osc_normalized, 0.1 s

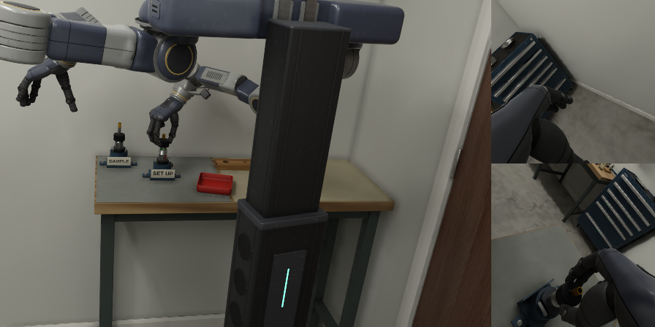R 557 38 125, 0 0 -100, -26 96 0, 28, tips 15 25 124, 24 68 125, 6 68 125, -10 42 56, -22 41 51. L 360 400 314, 11 -9 -99, -65 -76 0, 96, tips 15 12 123, 21 -106 124, 4 -106 125, -13 -107 122, -28 -104 102. Base. Camera -956 568 704, 81 -45 -37, -44 -89 11

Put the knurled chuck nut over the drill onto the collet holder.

[0.000, 0.000, -0.011, 0.000, 0.000, 0.000, 0.71, 0.000, 0.000, 0.000, 0.000, 0.000, 0.000, 0.000, 0.000, 0.000, 0.000, 0.000, 0.000, 0.000, 0.000, 0.000, 0.000, 0.000, 0.000, 0.000, 0.000, 0.000, -1.00, 0.000, 0.000, 0.000, 0.000, 0.000, 0.000, 0.000, 0.000, 0.000, 0.000, 0.000, 0.000, 0.000, 0.000, 0.000, 0.000, 0.000, 0.000]
